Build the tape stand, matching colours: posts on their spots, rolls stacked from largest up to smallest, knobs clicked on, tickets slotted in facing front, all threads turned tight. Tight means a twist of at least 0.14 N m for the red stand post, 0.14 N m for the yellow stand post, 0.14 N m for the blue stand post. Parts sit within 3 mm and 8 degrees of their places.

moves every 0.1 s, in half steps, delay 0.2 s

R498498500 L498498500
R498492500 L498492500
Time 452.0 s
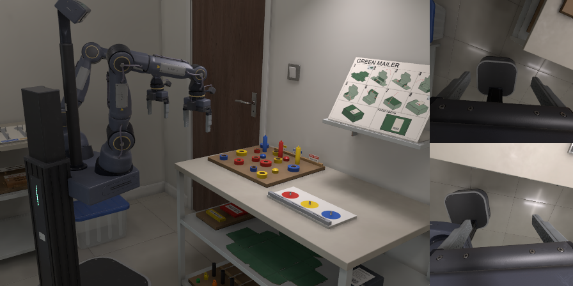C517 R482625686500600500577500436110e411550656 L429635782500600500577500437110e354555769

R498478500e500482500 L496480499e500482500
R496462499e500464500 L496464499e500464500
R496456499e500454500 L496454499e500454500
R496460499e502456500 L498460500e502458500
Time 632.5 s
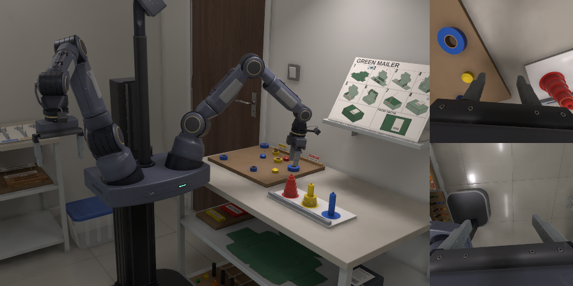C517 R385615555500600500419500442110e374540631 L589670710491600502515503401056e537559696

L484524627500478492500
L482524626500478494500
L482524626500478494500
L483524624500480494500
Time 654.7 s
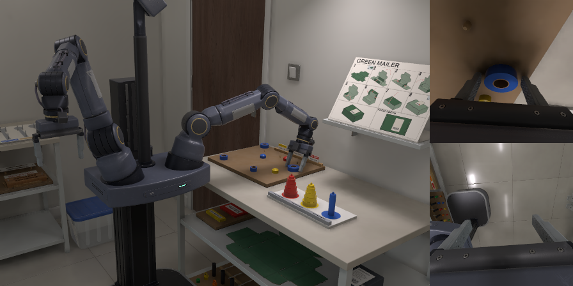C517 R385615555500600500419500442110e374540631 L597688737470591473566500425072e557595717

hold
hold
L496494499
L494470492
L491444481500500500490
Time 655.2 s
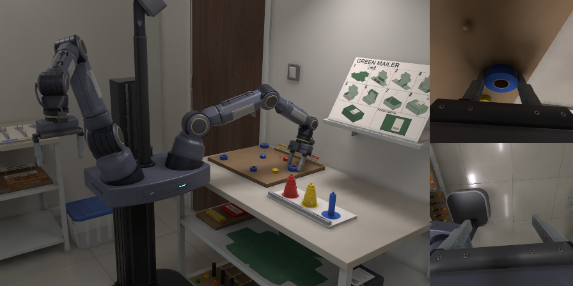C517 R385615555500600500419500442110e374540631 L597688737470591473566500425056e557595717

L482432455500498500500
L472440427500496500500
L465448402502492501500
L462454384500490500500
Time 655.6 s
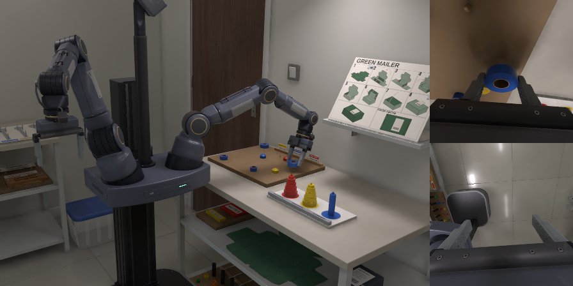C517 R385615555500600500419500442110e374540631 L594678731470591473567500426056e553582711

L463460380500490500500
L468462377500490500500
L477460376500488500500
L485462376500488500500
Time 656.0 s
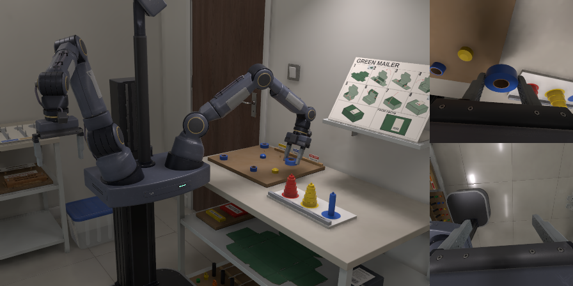C517 R385615555500600500419500442110e374540631 L588670711472592472571500430056e546570703

L495464371500486500500
L505470374500486500500
L518480372498486499500
L530492373498488499500
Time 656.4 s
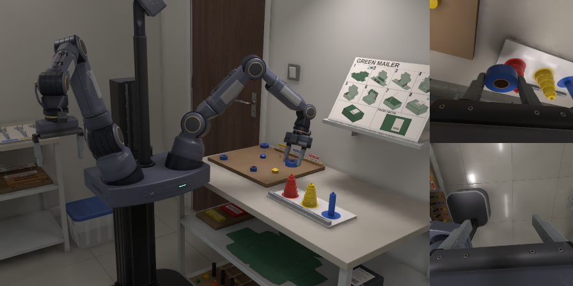C517 R385615555500600500419500442110e374540631 L584663685475592470577500436056e538560695

L542500377498488499500
L551502380498488499500
L561502383498486499500
L565504390498488499500
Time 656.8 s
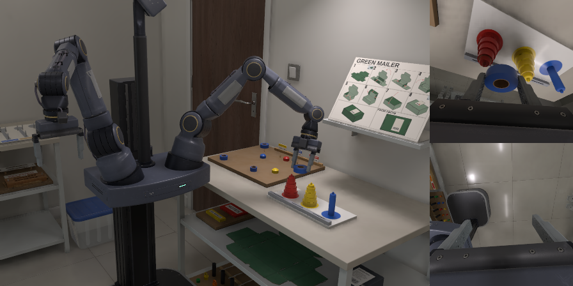C517 R385615555500600500419500442110e374540631 L590660659477592467582500443056e540561686

L570508394498488499500
L568510401498490499500
L559510417
L543508442501496498500
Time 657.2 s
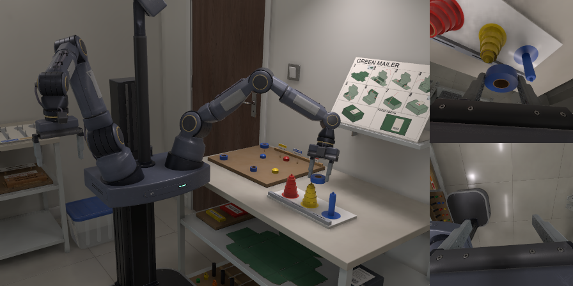C517 R385615555500600500419500442110e374540631 L603662635480591465587500451056e547573674

L524504470
hold
hold
hold
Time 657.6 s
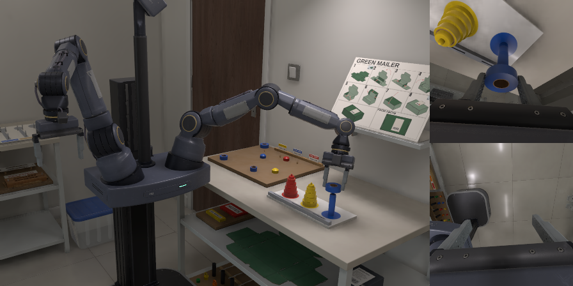C517 R385615555500600500419500442110e374540631 L612664622481592465589500454056e552585666

hold
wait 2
L499498504
hold
hold
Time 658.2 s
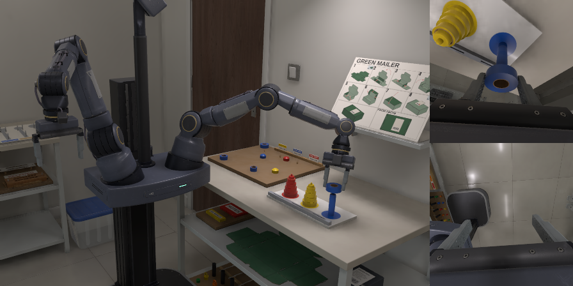C517 R385615555500600500419500442110e374540631 L612664622481592464589500454056e552585666

hold
L498510499
L496522499
L496530501
L498532501
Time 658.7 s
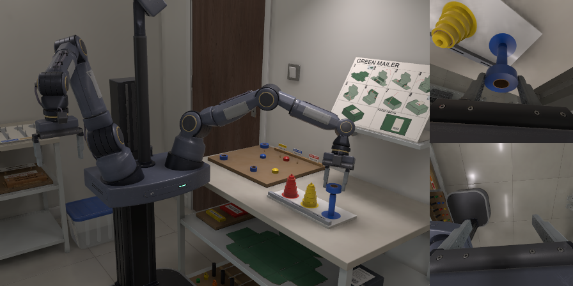C517 R385615555500600500419500442110e374540631 L612665622481592464589500454056e553586666

L499542502
L499556502
L498570501
L498572501
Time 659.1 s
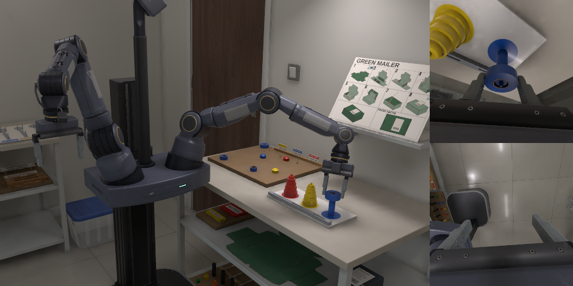C517 R385615555500600500419500442110e374540631 L612673622481592464589500454056e554589666

L498562501
L498544499
L498524499
hold
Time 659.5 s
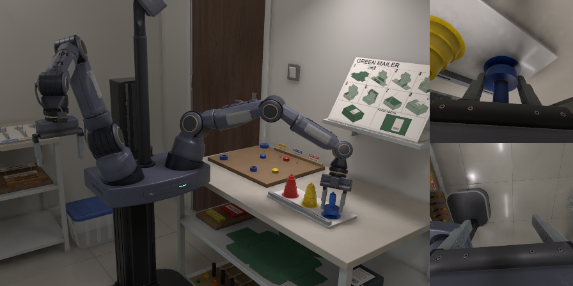C517 R385615555500600500419500442110e374540631 L612687622481592464589500454056e556597665

hold
L498498501500500500512
hold
hold
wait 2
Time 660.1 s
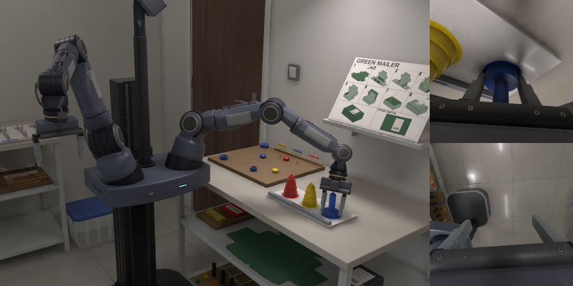C517 R385615555500600500419500442110e374540631 L612689622481591464589500454056e557599665

L499498502
L499494502
L498466506
L497432511
L495394524
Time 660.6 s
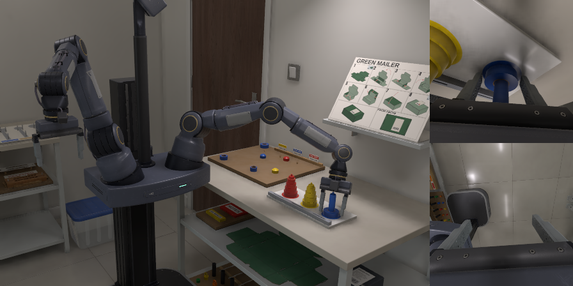C517 R385615555500600500419500442110e374540631 L612689622481591464589500454068e557599665

L491382535501500498496
L488390555503502497500
L483416576507502496500
L481456605517502493500
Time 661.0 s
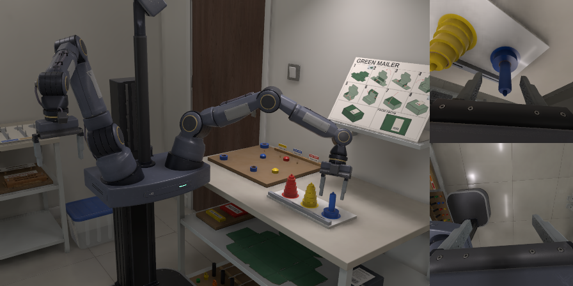C517 R385615555500600500419500442110e374540631 L611671626482592464589499454068e553586668

L476486628525502487500
L473504642528502483500
L473508642527502485500
L475510645525502487500e468460524
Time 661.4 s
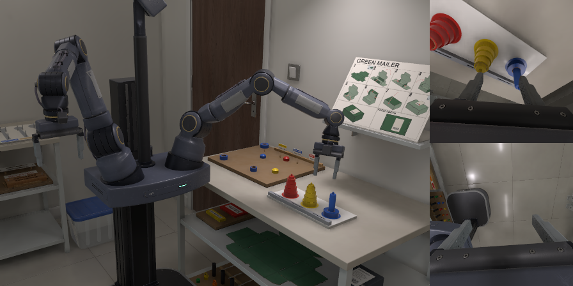C517 R385615555500600500419500442110e374540631 L608660647487596474588499453064e546570676

L475510643523502486500e472466525
L473510644522502488500e476470532
L471510644520504489500e480478538
L472508640517504491500
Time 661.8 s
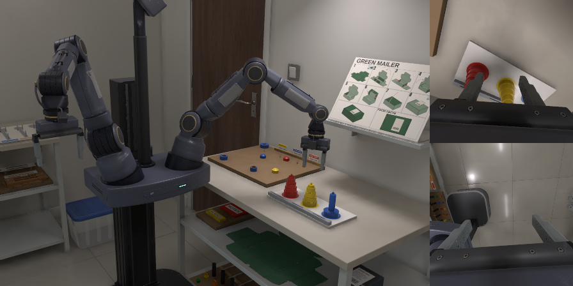C517 R385615555500600500419500442110e374540631 L603663676498600491587498451064e539561682

L474508641517502493500
L473508642514502494500
L471510642512502493500
L470510641510502495500
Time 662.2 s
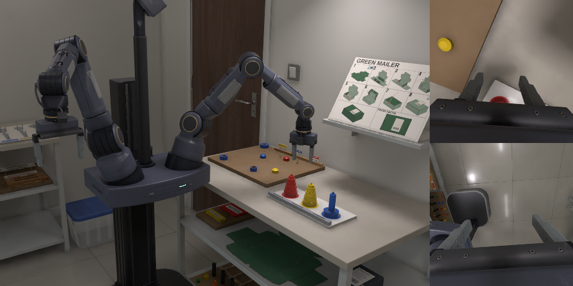C517 R385615555500600500419500442110e374540631 L598665705505600504586498449064e535557690

L471510637509502497500
L473508638507502496500
L471508637507502496500
L469510637505502497500
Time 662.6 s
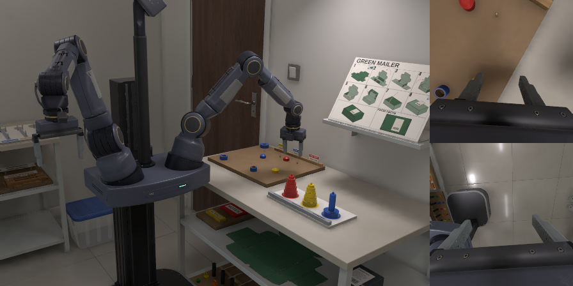C517 R385615555500600500419500442110e374540631 L593667734508599512585499448064e536558699

L470510639505502497500
L470510639505504497500
L471510637
L469510637
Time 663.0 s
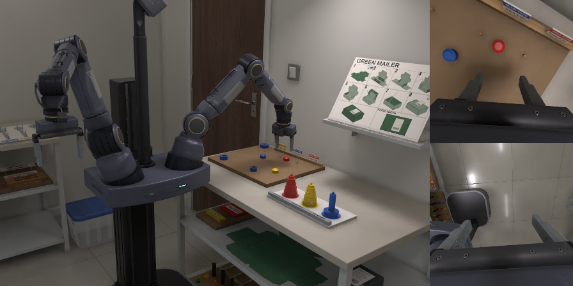C517 R385615555500600500419500442110e374540631 L587669762511598515584499446064e538562711

L469510637502502501500
L469510635
L470512633501502498500
L469520635501502498500
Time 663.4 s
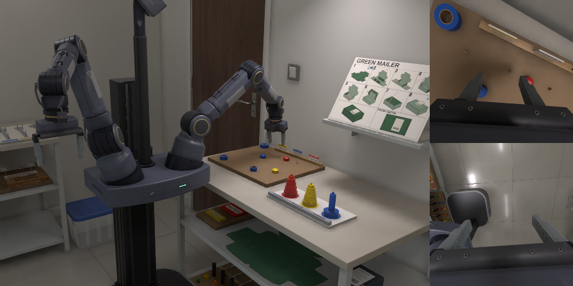C517 R385615555500600500419500442110e374540631 L582672791511598517583500445064e540572726

L472528625
L478532600502502501500
L485528571
L491516537
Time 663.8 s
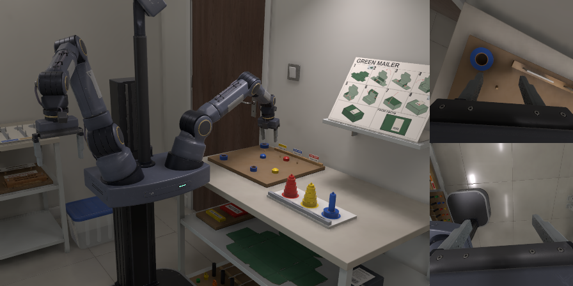C517 R385615555500600500419500442110e374540631 L576676818512598516583500444064e538588744

L496504513
hold
hold
hold
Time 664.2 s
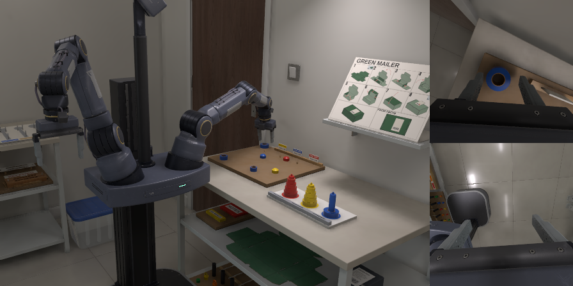C517 R385615556500600500419500442110e374540631 L574680828512598517582500443064e536598751

hold
hold
L499496496
hold
hold
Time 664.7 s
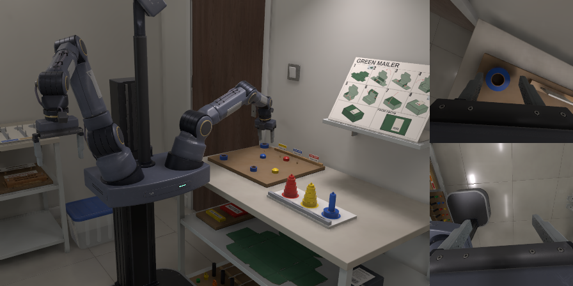C517 R385615555500600500419500442110e374540631 L574680828512598517582500443064e536598751

hold
L490516499
L484532499
L485540500
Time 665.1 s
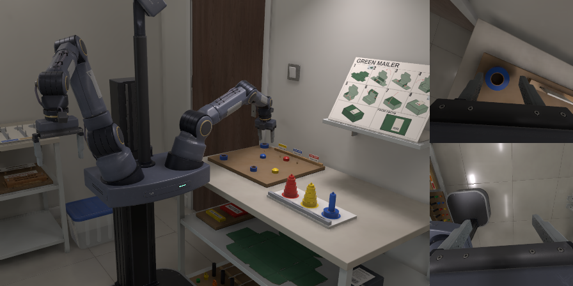C517 R385615555500600500419500442110e374540631 L574681828512598517582500443064e536597751

L496532499500500500477
L498520499
hold
L498496499501500498500
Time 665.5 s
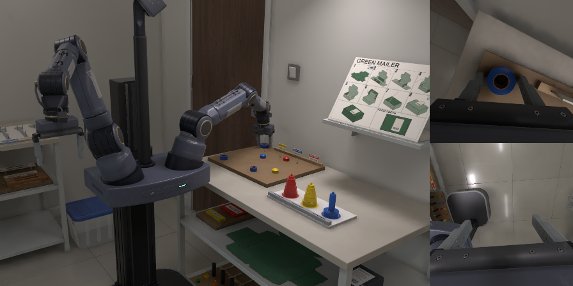C517 R385615555500600500419500442110e374540631 L572688828511598517582500443064e536600752

hold
hold
L501494498
L500470492
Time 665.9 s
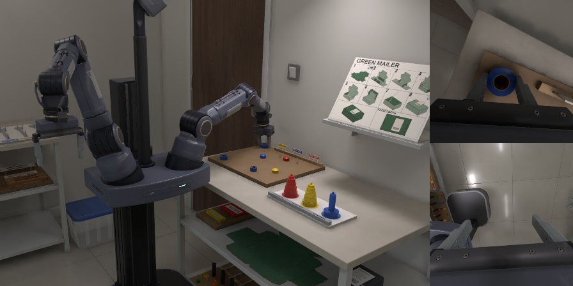C517 R385615555500600500419500442110e374540631 L572688828512598517582500443047e536600752

L503446482500500500490
L508440454500502500500
L514454425499504502500
L521468398499508502500
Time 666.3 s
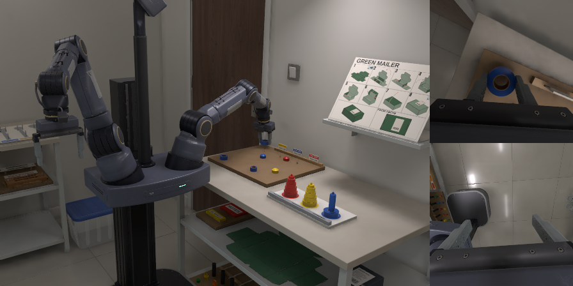C517 R385615555500600500419500442110e374540631 L573681826512598517582500443047e536596750

L524480380499512502500
L525486370499516502500
L526488368498518501500
L525488370498518501500
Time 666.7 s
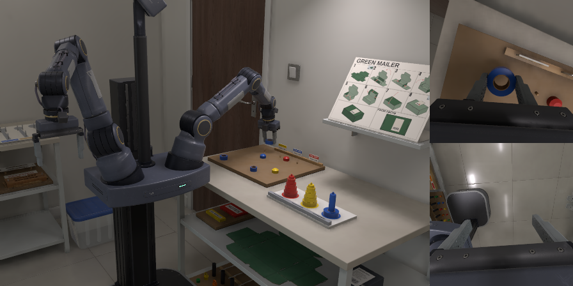C517 R385615555500600500419500442110e374540631 L577676804513598517578500438047e539580737

L526488366498520501500
L525488370499520502500
L527488370498518499500
L527488370498518499500
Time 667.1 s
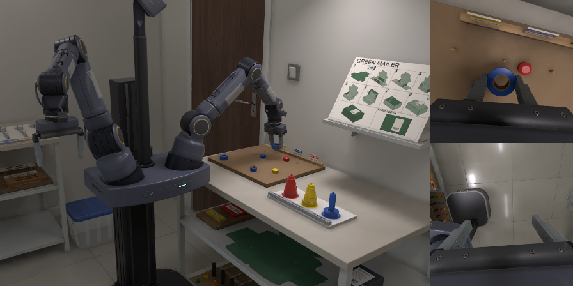C517 R385615555500600500419500442110e374540631 L582673777514598514569500428047e537567723

L527488370498518499500
L525488370499520502500
L525488370499520502500
L527488370500518500500
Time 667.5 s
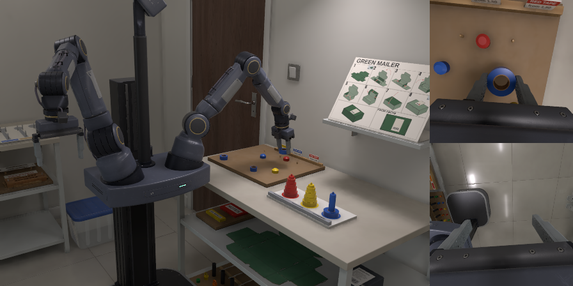C517 R385615555500600500419500442110e374540631 L588671750516598511559500419047e534559711

L527488370498518499500
L528488368498520499500
L526488368500520500500
L525490370500518500500
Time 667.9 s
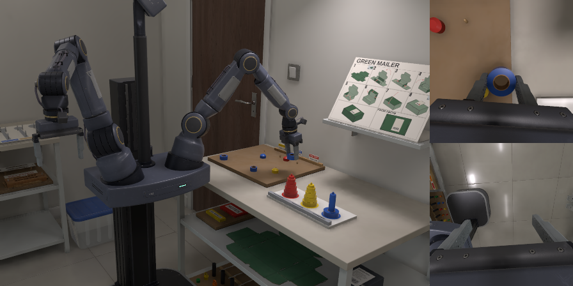C517 R385615555500600500419500442110e374540631 L593669723516598509547500412047e532555702

L525488370498518499500
L526488372498520499500
L526488372501520498500
L526490368501520498500
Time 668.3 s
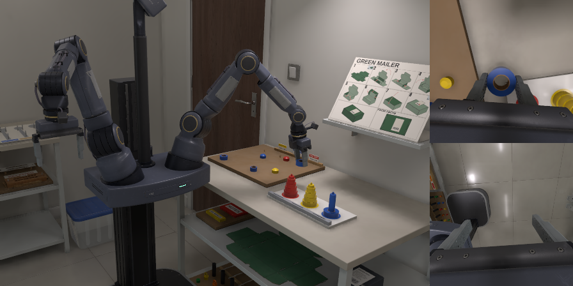C517 R385615555500600500419500442110e374540631 L598667696517598506535500406047e532555692

L526488372499518498500
L526488372499518498500
L524488372501518498500
L525488370501520498500
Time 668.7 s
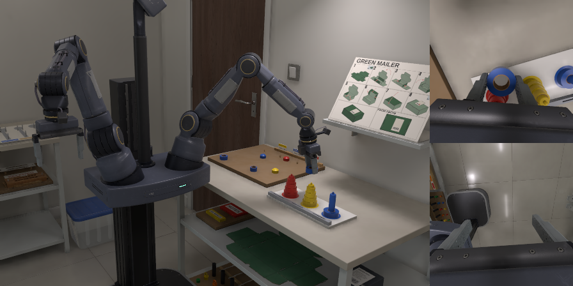C517 R385615555500600500419500442110e374540631 L604665669519598504522500402047e534557681

L527488370499520498500
L525492376499516498500
L523496375500512500500
L520504400500508500500
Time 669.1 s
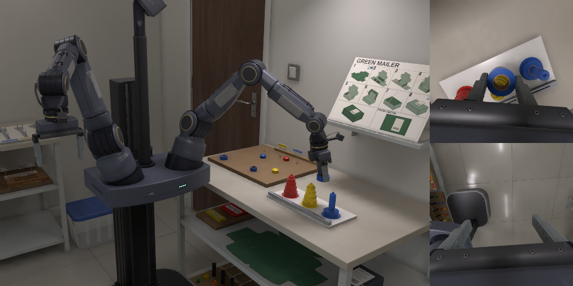C517 R385615555500600500419500442110e374540631 L609663642521598502508500400047e536562669

L514508427
L507504462
L502500488
hold
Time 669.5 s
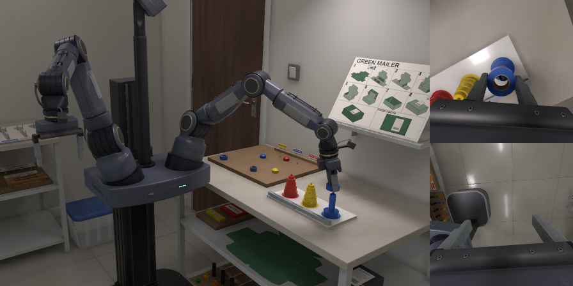C517 R385615555500600500419500442110e374540631 L612664623520598501504500400047e539571658

hold
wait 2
L499498504
L498498506
hold
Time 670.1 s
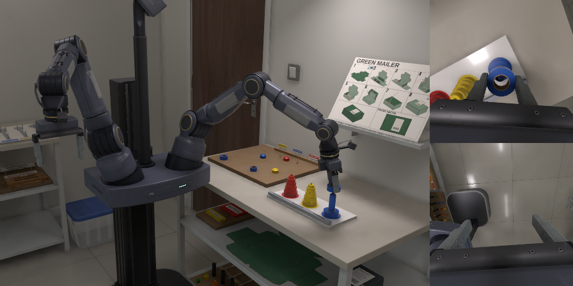C517 R385615555500600500419500442110e374540631 L613664622521598501504500400047e539572657

hold
hold
L498512501
L498526499
L499536502
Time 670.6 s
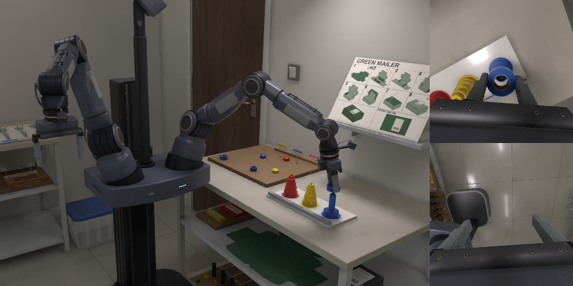C517 R385615555500600500419500442110e374540631 L613664623521598501504500400047e539572657

L499538502
L499554502
L498568499
L498568501
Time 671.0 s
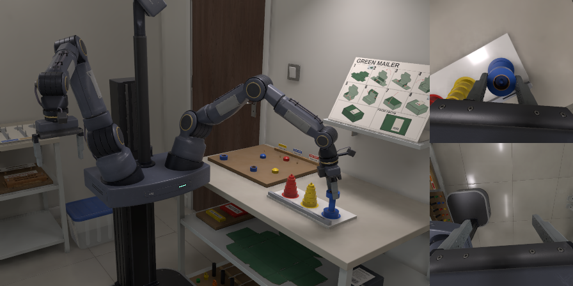C517 R385615555500600500419500442110e374540631 L613672623521598501504500400047e541575656

L499554502
L499530502
hold
hold
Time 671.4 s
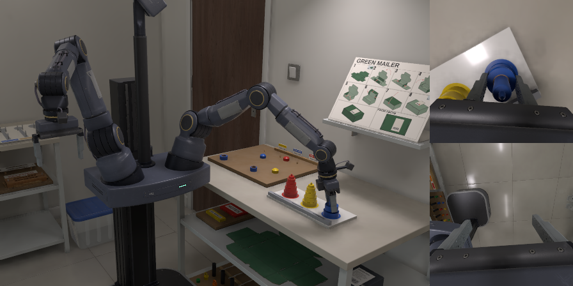C517 R385615555500600500419500442110e374540631 L613685623521598501504500400047e544582653

L498498501500500500512
hold
hold
hold
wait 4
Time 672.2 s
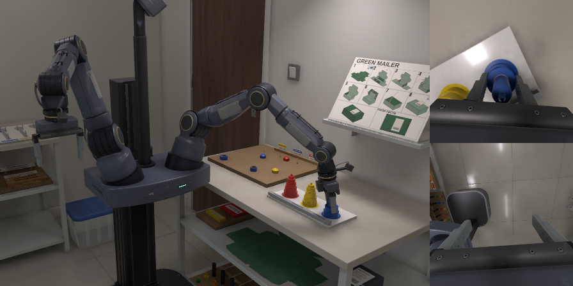C517 R385615555500600500419500442110e374540631 L613685623521598501504500400054e544582653

L499494502
L496468505
L495436509
L493404517
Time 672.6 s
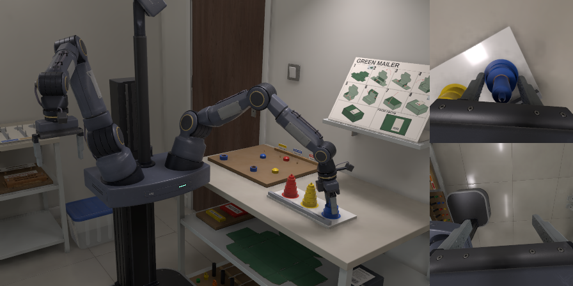C517 R385615555500600500419500442110e374540631 L613685623521598501504500400059e544582653

L490390526500500500496
L482406545
L473438567499498502500
L463476595499496502500
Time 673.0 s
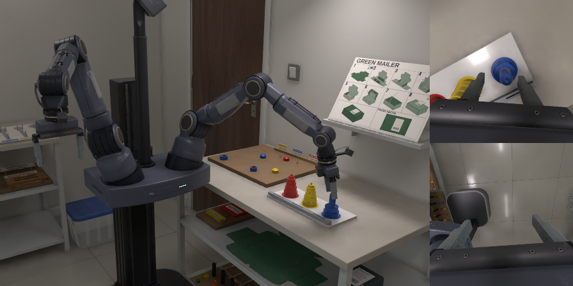C517 R385615555500600500419500442110e374540631 L611665627521598500504500400059e538568660

L456496616499494504500
L449510627500494506500
L447512626500494506500
L444514621499494504500
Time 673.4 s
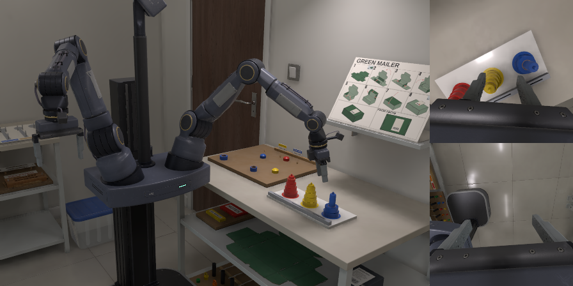C517 R385615555500600500419500442110e374540631 L604661647519598500507499400055e533558674

L442514622499494504500
L439514624498492506500
L441514620498492506500
L436516621500494506500
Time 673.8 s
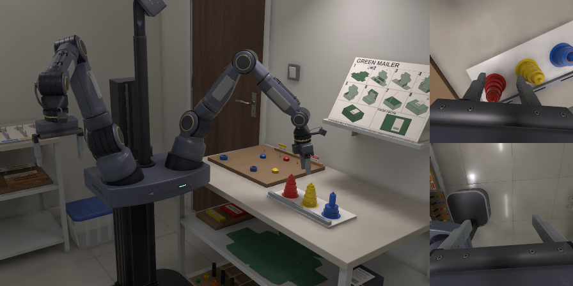C517 R385615555500600500419500442110e374540631 L594664669517599500510499401055e529553684

L432516619500494506500
L429516616498494506500
L427516616498492506500
L424516613500494506500
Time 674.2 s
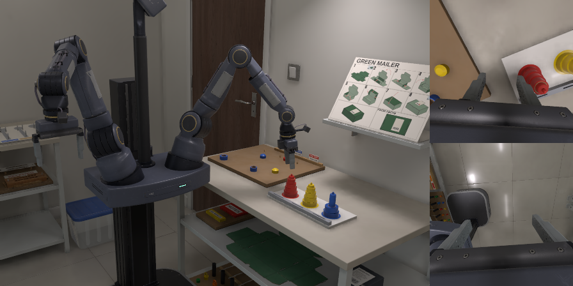C517 R385615555500600500419500442110e374540631 L581667694512599500515498401055e524549696

L419516613500494506500
L419516609501494504500
L417516607501492504500
L415514602498494506500
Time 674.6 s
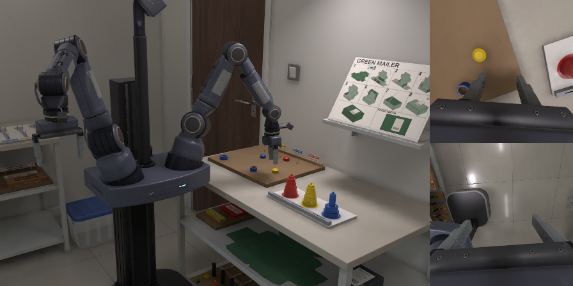C517 R385615555500600500419500442110e374540631 L566671717509600500520498402055e519548705

L412516603498494506500
L411516600501494504500
L407516601501494504500
L405516601500494506500
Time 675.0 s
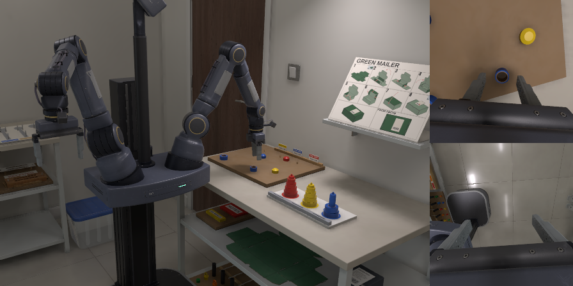C517 R385615555500600500419500442110e374540631 L549674739506600499525498403055e518548711

L405516599500494506500
L404516596501494504500
L408514591501496504500
L423512575
